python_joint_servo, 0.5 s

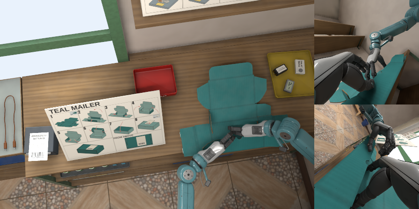R joints 58 15 -46 82 57 -65 -51, 594 -20 816, 36 2 -93, 7 100 4, 96, tips 15 -11 123, 20 97 126, 4 107 126. L joints 22 14 -10 95 97 -47 -75, 548 71 855, 45 -70 -56, -30 47 -83, 34, tips 15 -29 122, 21 -78 125, 4 -78 125. Torso joints 228. Base. Camera 321 394 2196, 30 -4 -95, -16 -99 0
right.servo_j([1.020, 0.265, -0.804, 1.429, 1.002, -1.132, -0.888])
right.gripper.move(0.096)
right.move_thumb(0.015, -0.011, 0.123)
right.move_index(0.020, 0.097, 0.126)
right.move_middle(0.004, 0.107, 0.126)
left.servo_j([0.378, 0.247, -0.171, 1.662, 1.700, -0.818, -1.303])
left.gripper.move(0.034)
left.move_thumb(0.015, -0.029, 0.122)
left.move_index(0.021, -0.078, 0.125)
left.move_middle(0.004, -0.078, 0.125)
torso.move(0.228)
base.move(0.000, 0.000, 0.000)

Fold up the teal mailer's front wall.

right.servo_j([1.014, 0.261, -0.811, 1.406, 1.008, -1.131, -0.904])
right.gripper.move(0.083)
right.move_thumb(0.021, -0.005, 0.125)
right.move_index(0.024, 0.090, 0.127)
left.servo_j([0.384, 0.258, -0.178, 1.675, 1.678, -0.811, -1.266])
left.gripper.move(0.081)
left.move_thumb(0.008, 0.018, 0.120)
torso.move(0.227)
